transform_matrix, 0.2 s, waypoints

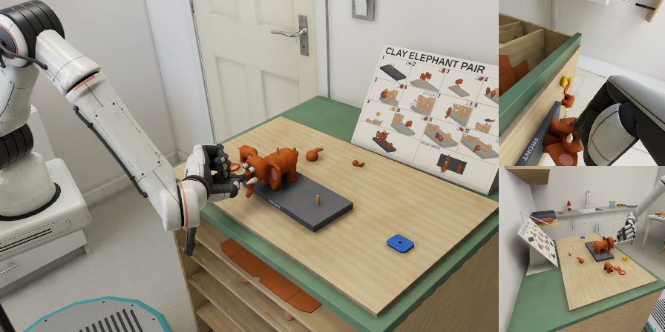R 523 -282 109, 92 15 -36, -15 99 3, 0, tips 29 63 114, 25 66 176, 9 62 106, -14 57 94, -31 55 84. Base. Camera 112 -1172 730, 38 77 -52, 86 -50 -11
matrix: -0.362 -0.146 0.921 0.523 -0.028 0.989 0.146 -0.282 -0.932 0.027 -0.362 0.109; gripper: 0.000; thumb: 0.029 0.063 0.114; index: 0.025 0.066 0.176; middle: 0.009 0.062 0.106; ring: -0.014 0.057 0.094; little: -0.031 0.055 0.084
base: 0.000 0.000 0.000

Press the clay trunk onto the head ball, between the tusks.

matrix: -0.361 -0.144 0.921 0.515 -0.028 0.989 0.144 -0.283 -0.932 0.026 -0.361 0.108; index: 0.025 0.068 0.177; ring: -0.014 0.057 0.095
